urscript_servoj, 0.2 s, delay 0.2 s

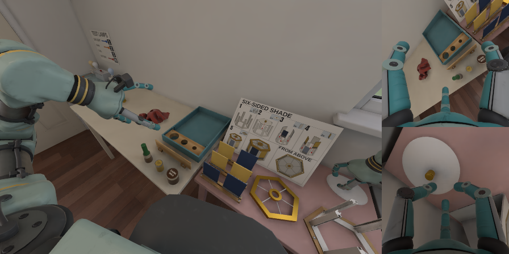R joints 60 54 -53 61 -145 101 59, 566 -532 53, 14 -5 -99, -1 100 -5, 40, tips 0 -28 146, 24 14 147, -24 14 147. L joints 63 71 -11 144 -124 115 -97, 381 278 374, 66 -31 -68, -54 -83 -15, 142, tips 0 82 147, 71 -41 147, -71 -41 147. Torso joints 305. Base. Camera 105 26 608, 71 23 -66, 31 -95 0
servoj([1.0513, 0.9467, -0.9247, 1.0707, -2.5260, 1.7664, 1.0328]) # right
rq_move(184) # right
set_thumb([0.000, -0.028, 0.146]) # right
set_index([0.024, 0.014, 0.147]) # right
set_middle([-0.024, 0.014, 0.147]) # right
servoj([1.0941, 1.2326, -0.1988, 2.5161, -2.1567, 2.0084, -1.6954]) # left
rq_move(0) # left
set_thumb([0.000, 0.082, 0.147]) # left
set_index([0.071, -0.041, 0.147]) # left
set_middle([-0.071, -0.041, 0.147]) # left
set_torso([0.305])
set_base([0.000, 0.000, 0.0000])

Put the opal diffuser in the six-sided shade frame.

servoj([1.0057, 0.9718, -0.8404, 1.0637, -2.5484, 1.7436, 1.4808]) # right
set_base([0.000, 0.000, 0.0003])
